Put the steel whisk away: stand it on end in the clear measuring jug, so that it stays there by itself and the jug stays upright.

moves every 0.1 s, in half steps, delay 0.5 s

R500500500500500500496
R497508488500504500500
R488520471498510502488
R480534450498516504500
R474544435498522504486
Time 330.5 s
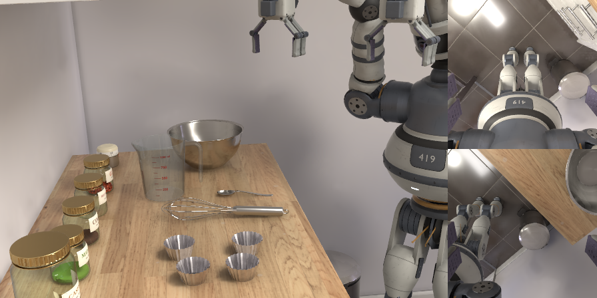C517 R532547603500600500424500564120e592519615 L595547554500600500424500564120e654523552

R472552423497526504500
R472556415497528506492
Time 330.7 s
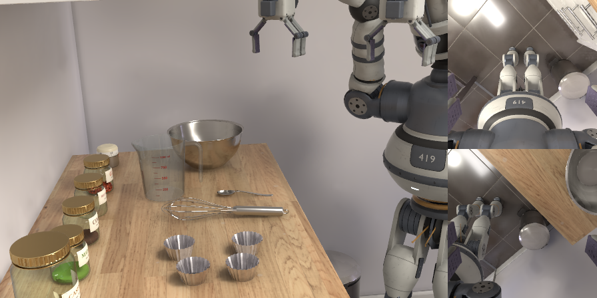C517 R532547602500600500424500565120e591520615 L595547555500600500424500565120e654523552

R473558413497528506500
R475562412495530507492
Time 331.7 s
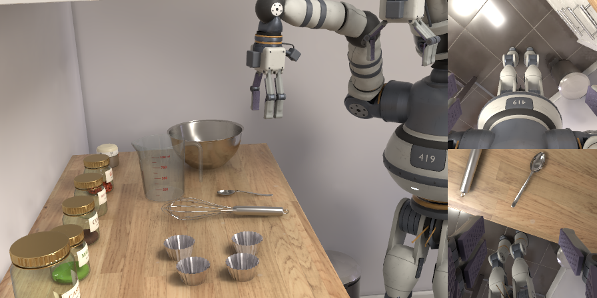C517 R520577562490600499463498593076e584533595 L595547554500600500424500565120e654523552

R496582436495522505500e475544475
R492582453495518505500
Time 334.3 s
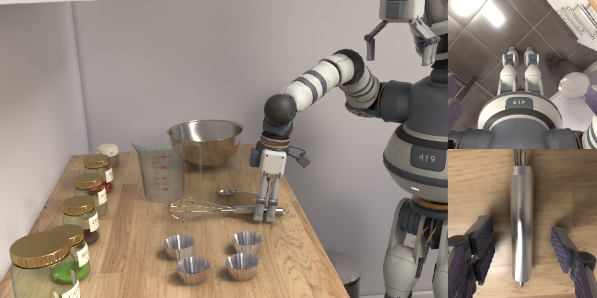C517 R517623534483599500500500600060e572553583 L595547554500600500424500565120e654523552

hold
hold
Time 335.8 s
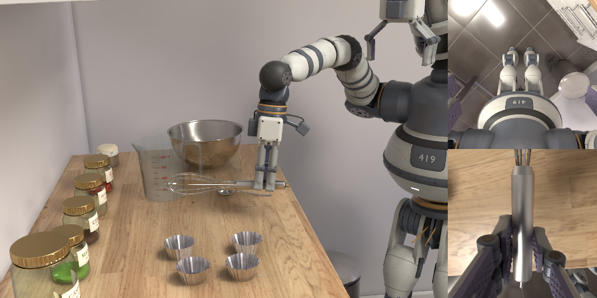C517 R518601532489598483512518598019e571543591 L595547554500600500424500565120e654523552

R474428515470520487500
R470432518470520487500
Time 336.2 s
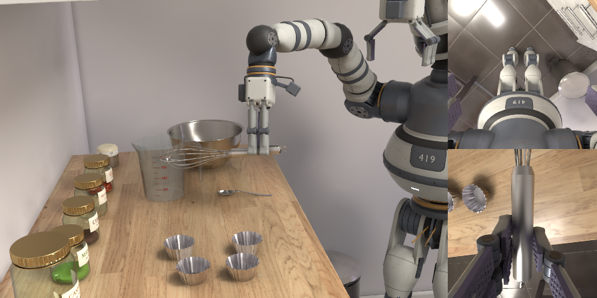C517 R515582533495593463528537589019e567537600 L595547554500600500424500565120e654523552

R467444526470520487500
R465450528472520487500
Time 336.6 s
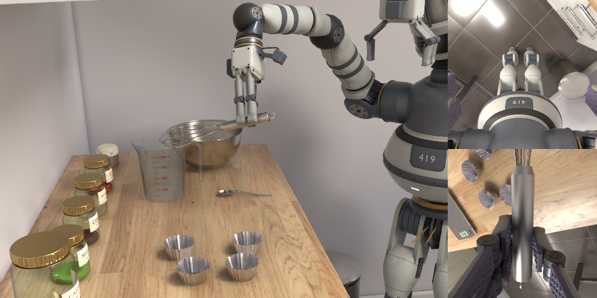C517 R509567536497583444545551574019e563533609 L595547554500600500424500565120e654523552

R462462535470520487500
R462466537470520487500
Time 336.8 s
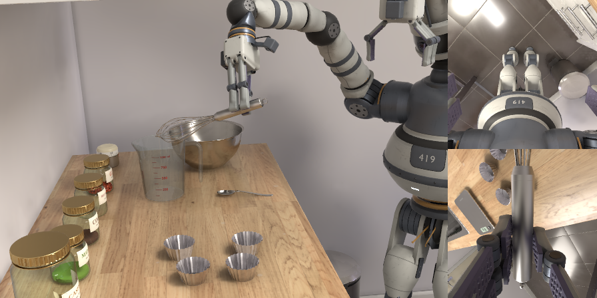C517 R506560538497576436552556564019e561531614 L595547554500600500424500565120e654523552

R460468539470520487500
R461472541472520487500
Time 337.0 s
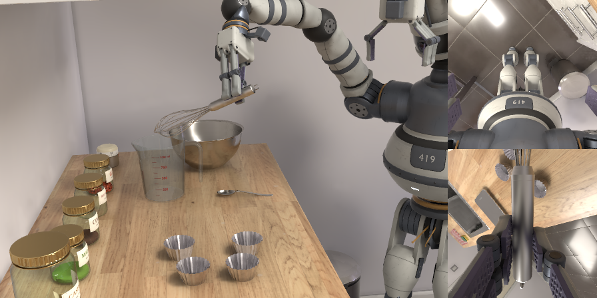C517 R502555542495570428559560554019e560530619 L595547554500600500424500565120e654523552

R461476541472520487500e496496547
R466482538474518489500e499496542
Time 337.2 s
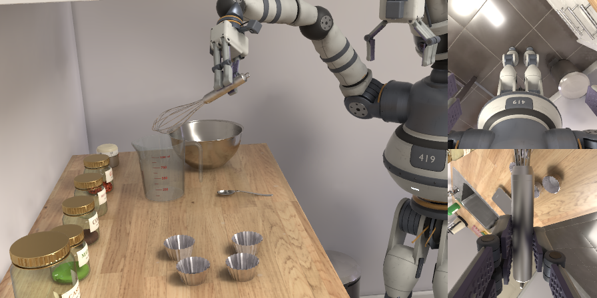C517 R498551545494561421565562543019e559529625 L595547554500600500424500565120e654523552

R468488536477516491500e497500541
R475494529481512492500
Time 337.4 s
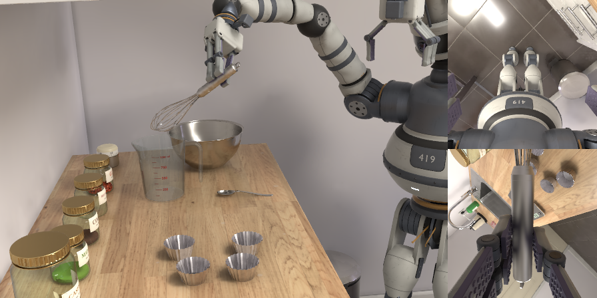C517 R494547549490553416571563531019e558528630 L595547554500600500424500565120e654523552

R482496520487508494500
R491494511
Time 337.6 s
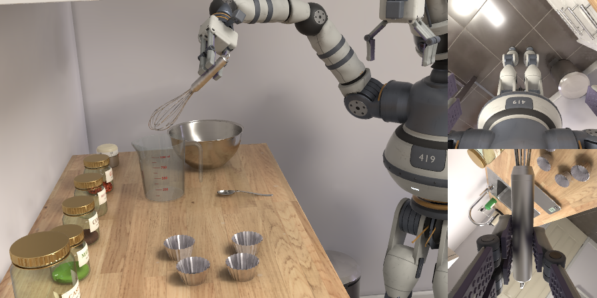C517 R490544553486544411576562519019e558528635 L595547554500600500424500565120e654523552

R498498504498502500500
hold
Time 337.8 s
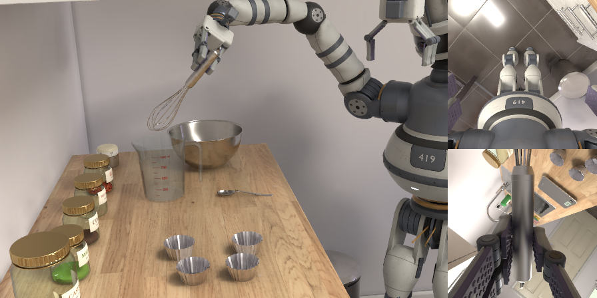C517 R486542557482536409579560508019e557528640 L595547554500600500424500565120e654523552

hold
R492520503498500496500
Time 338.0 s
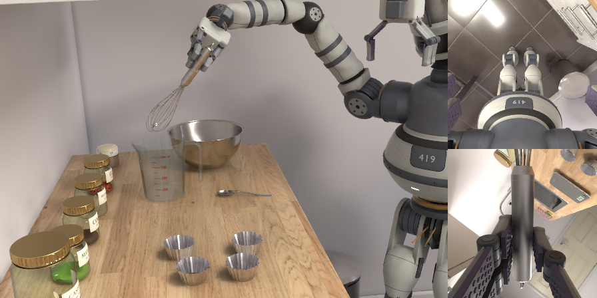C517 R484542560480531407581558501019e557528643 L595547554500600500424500565120e654523552

R483542508497500490500
R473564511494498485500
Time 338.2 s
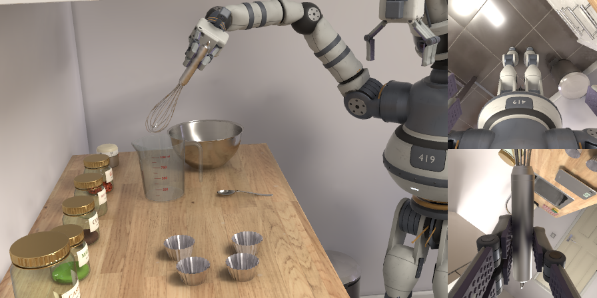C517 R483542561479530407582558500019e557528643 L595547554500600500424500565120e654523552

R469576514492498483500
R469580514492500485500
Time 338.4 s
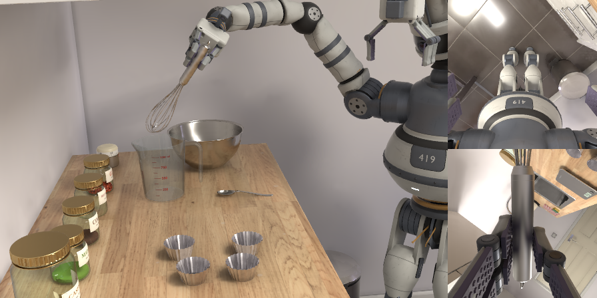C517 R483542561478529407582558499019e557528643 L595547554500600500424500565120e654523552

R473578513494500487500
R481574510495500489500
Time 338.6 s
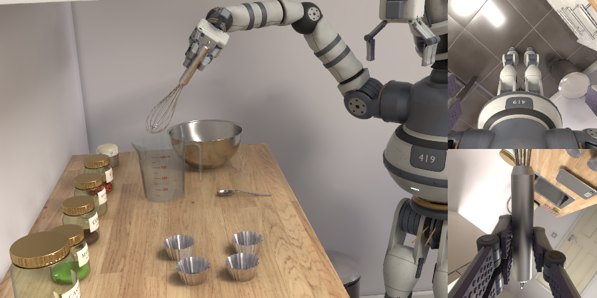C517 R482545561479529407583556498019e555530644 L595547554500600500424500565120e654523552

R487564508
R494550503
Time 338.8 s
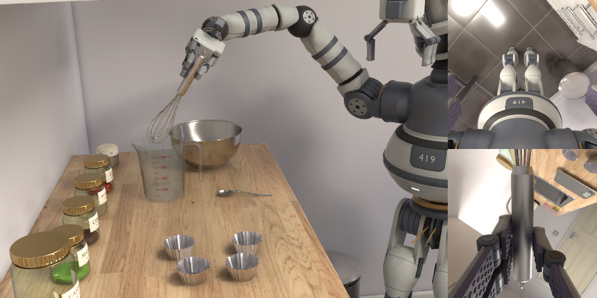C517 R479552563481528406586551498019e550534646 L595547554500600500424500565120e654523552

R500538500502500502500
R506532497505500505500
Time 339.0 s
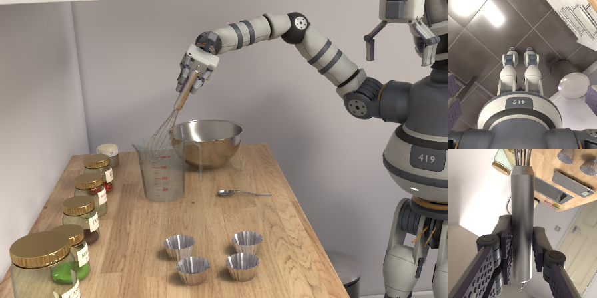C517 R476560564483526405589546496019e546539647 L595547554500600500424500565120e654523552

R506526499505500505500
R504516500502500504500
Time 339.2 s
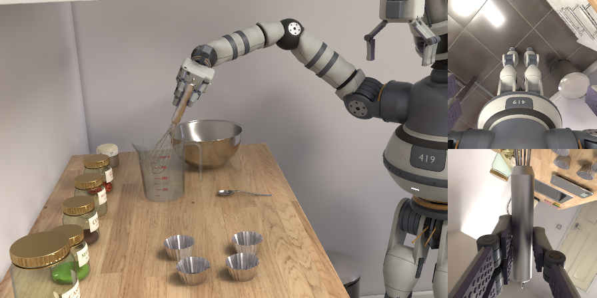C517 R474568565484524404590543496019e543542649 L595547554500600500424500565120e654523552

hold
hold
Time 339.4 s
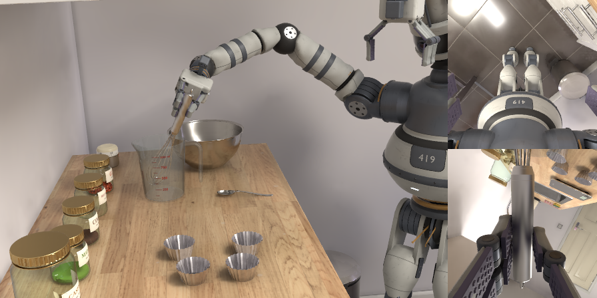C517 R474573565484524404590543496019e542544649 L595547554500600500424500565120e654523552

hold
R498504500500500498540
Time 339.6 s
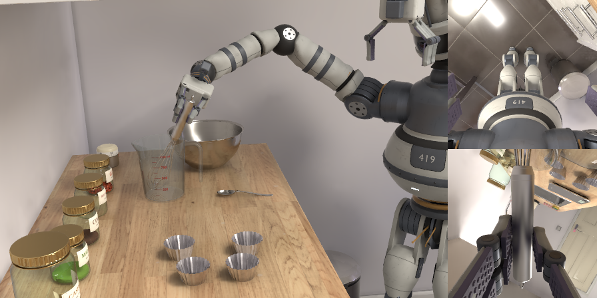C517 R474576565483526405589545496019e542544650 L595547554500600500424500565120e654523552

R498504500500500498540
R498504500500500498540
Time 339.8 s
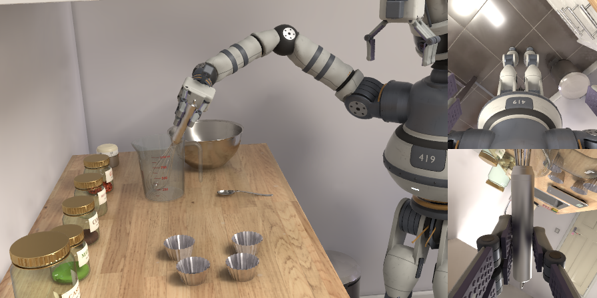C517 R475577565483526405588546496019e542544650 L595547554500600500424500565120e654523552

R498504502500500498540
R500498500500500498535
R502498500500500500500
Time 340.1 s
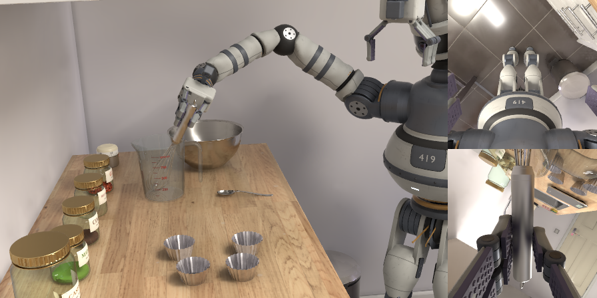C517 R475577565483526405588547497019e542544650 L595547554500600500424500565120e654523552

hold
hold
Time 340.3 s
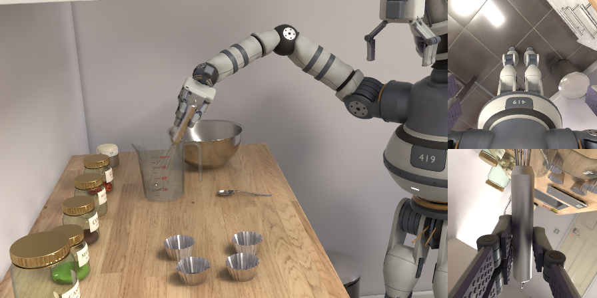C517 R475578565483526405589546497029e542544650 L595547554500600500424500565120e654523552

R501496510
R505488526
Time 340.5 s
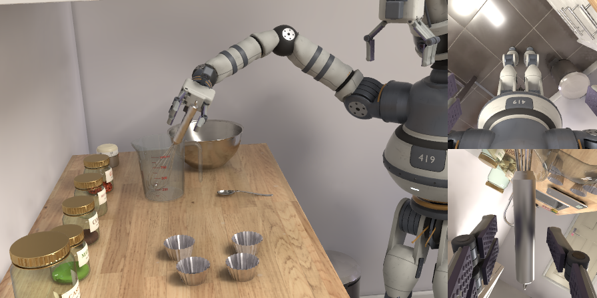C517 R475577565483526405589546496060e542544650 L595547554500600500424500565120e654523552

R507480543e517484524
R509474559e522482536
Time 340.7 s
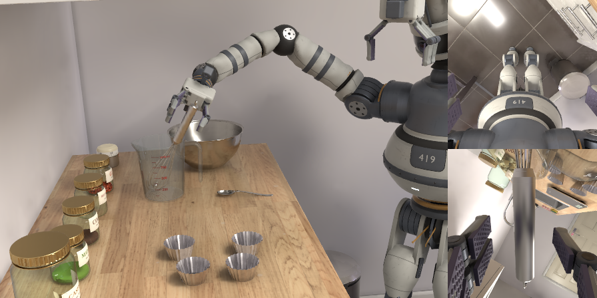C517 R475578565483526405589546496063e542544650 L595547554500600500424500565120e654523552

R512472567e530468516
R513472571e538454483
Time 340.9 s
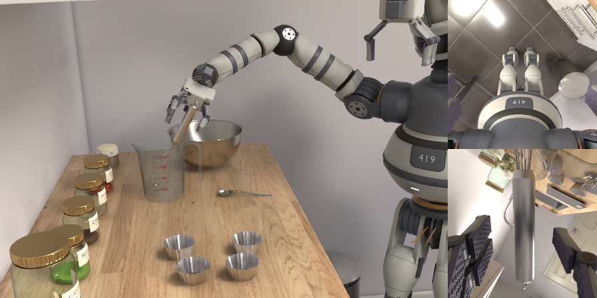C517 R475577566483526405589546496063e542544651 L595547554500600500424500565120e654523552

R511472561e532458468
R508476549e523472471
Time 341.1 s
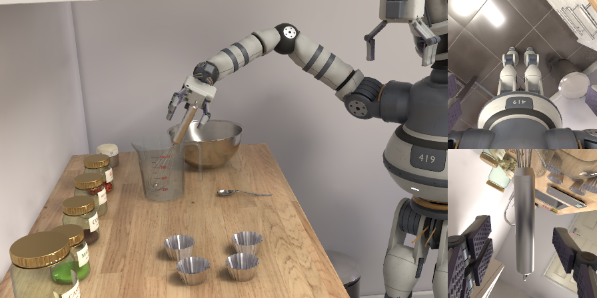C517 R476575570483526405589546496063e544542654 L595547554500600500424500565120e654523552

R504484534e514484480
R502494514
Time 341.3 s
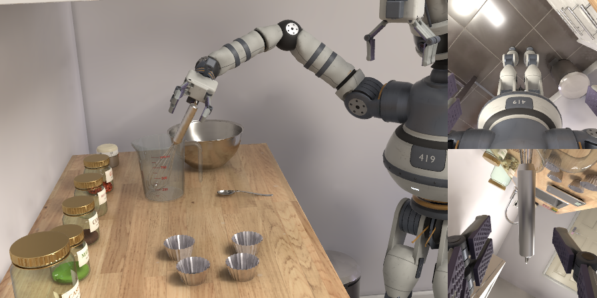C517 R477572577483526405589546496063e547539657 L595547555500600500424500565120e654523552

hold
hold
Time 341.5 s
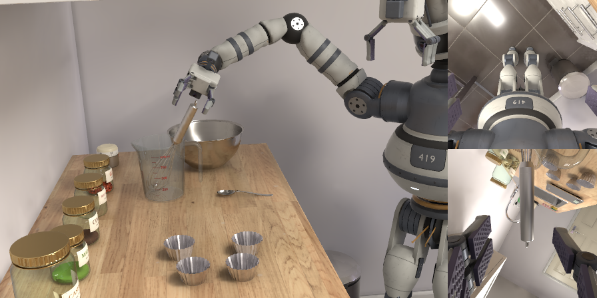C517 R478570584482526405589546496063e551534654 L595547554500600500424500565120e654523552

hold
R500500502
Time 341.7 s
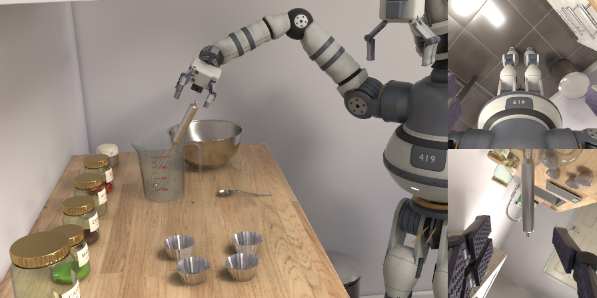C517 R479568589482526405589546496063e553532652 L595547554500600500424500565120e654523552

hold
hold
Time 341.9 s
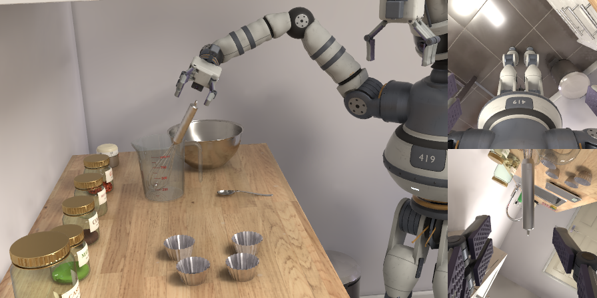C517 R479567589483526405589546496063e553532651 L595547554500600500424500565120e654523552

hold
hold
hold
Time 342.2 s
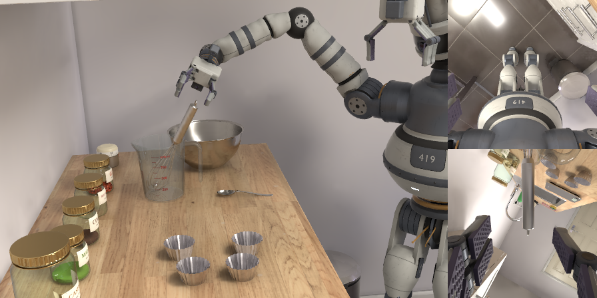C517 R479567589483526405589546496063e553532651 L595547554500600500424500565120e654523552

hold
hold
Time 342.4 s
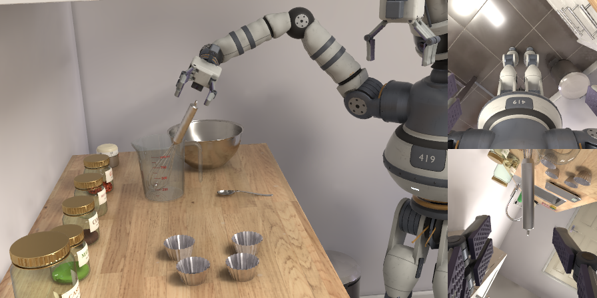C517 R479567589483526405589546496063e553532651 L595547554500600500424500565120e654523552

hold
hold
